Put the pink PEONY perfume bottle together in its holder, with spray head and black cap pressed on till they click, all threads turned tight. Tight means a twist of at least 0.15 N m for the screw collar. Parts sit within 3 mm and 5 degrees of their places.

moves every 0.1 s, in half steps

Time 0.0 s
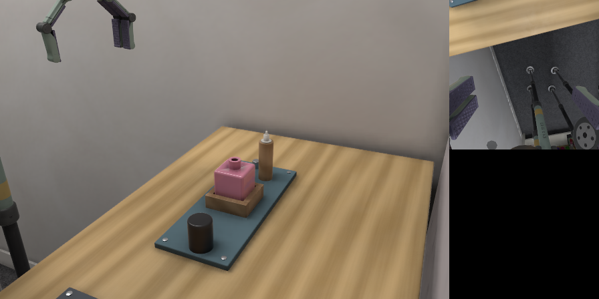C525 R447540423500600500435500424120e409517350

R500500500500500500460
R508500499500502500460
R522500500500506500460
R548500497500512500460
R576502496500516500460
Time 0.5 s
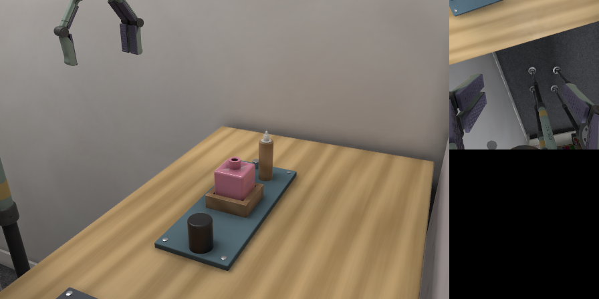C525 R453540423500600500431500428098e410517352

R596504496500518500460
R608506497500518500460
R612508495500518498460
R612510495500520498460
R612514495500520498463
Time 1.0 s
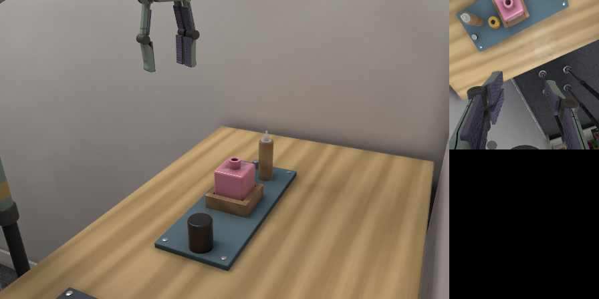C525 R481542421499600500420499440053e422517361

R610518497500518498500
R610526495500518496500
R608532495500518496500
R604542496500520498500
R598552498500520498500
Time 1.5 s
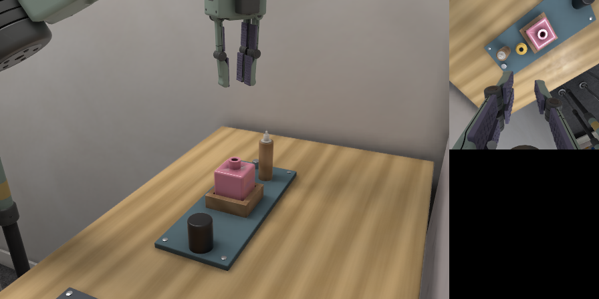C525 R508550420499600500411499454029e436521374

R582566498500518498500
R564576498500518496500
R542572498500518496500
R522554500500514498500
R506528499500508498500
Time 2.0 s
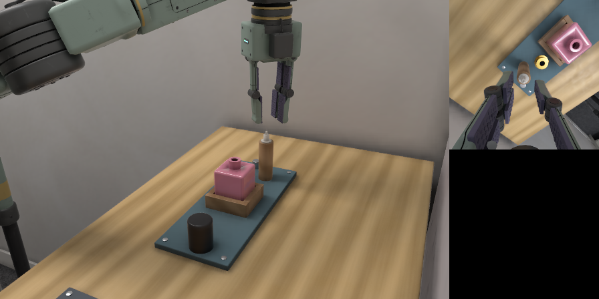C525 R520566420499600500405500467029e443529379

R502514500
hold
hold
hold
R498508500
R498518500
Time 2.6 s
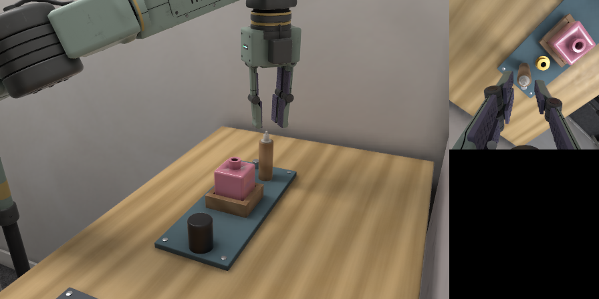C525 R520568420500600500405500468029e443530378

R500528500
R500532502
R500528500
R500520500500500500478
R500512500
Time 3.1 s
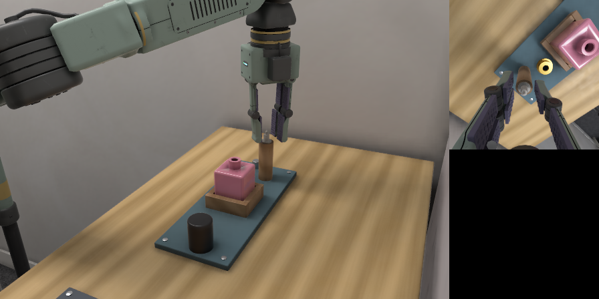C525 R520574420500600500405500468028e443533376

hold
hold
hold
R500500500
hold
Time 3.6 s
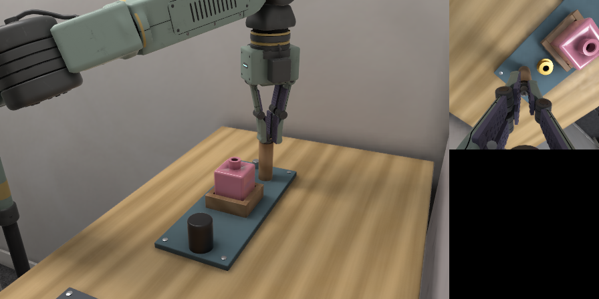C525 R520575420500600500405500468009e443533375

R500500500500500500497
R500500500500500500497
hold
hold
R500488500500504500500
R500472500500508500500
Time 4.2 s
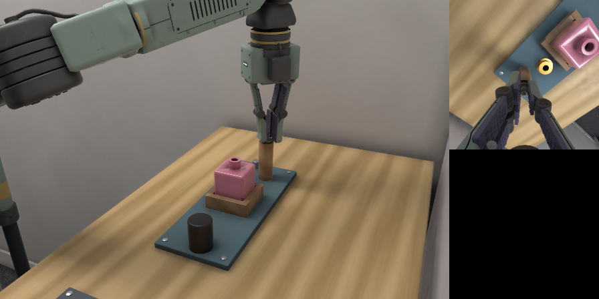C525 R520573420500600500405500470009e443533376

R498446500500512500500
R498426500500516500500
R498416500500518500500
R498418498500518500500
R488436483500518500500
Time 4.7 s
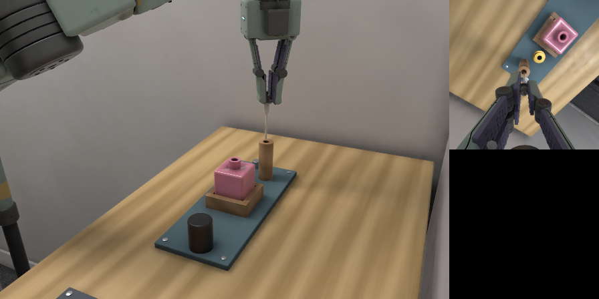C525 R519555419500600500401500484009e442525382

R477456466500518500500
R460478442500518502500
R449490429500518502500
R444500423500518500500
R451510435500516500500e443490433
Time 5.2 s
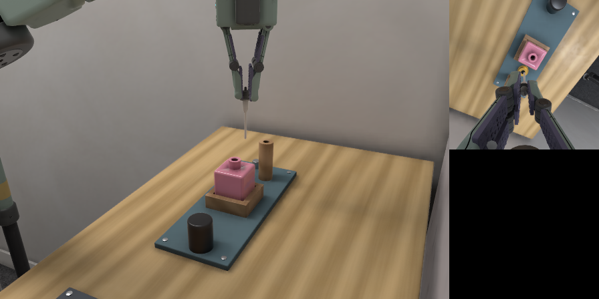C525 R509550406500600500400500498009e433521369

R467518453500514502500
R484520478500510502500
R493514491
R498506496500502500500
R500500500
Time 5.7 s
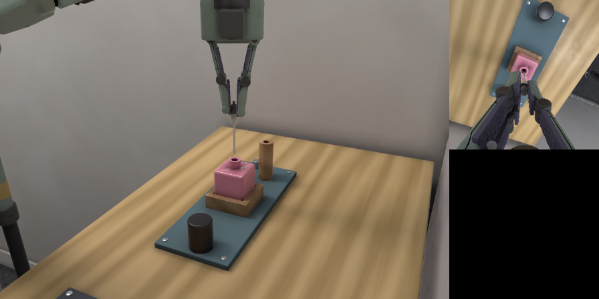C525 R504554399500600500400500506009e427520362

hold
hold
hold
R500514500
R500528500
R500548498
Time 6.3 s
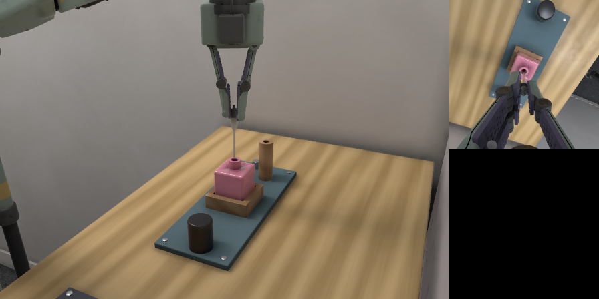C525 R504557399500600500400500506009e427522361

R502554498
R500556500
R500550500
R500536500
R500528500
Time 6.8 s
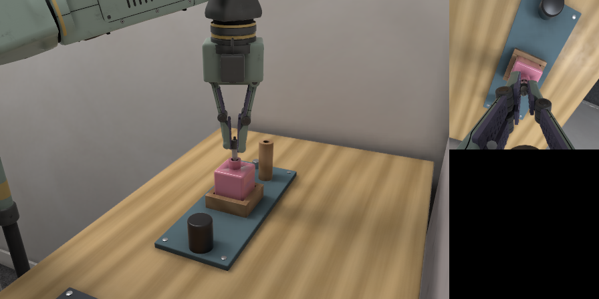C525 R505569399500600500400500506009e426527357

R500522500
R500516500
R500512500
R500508500
hold
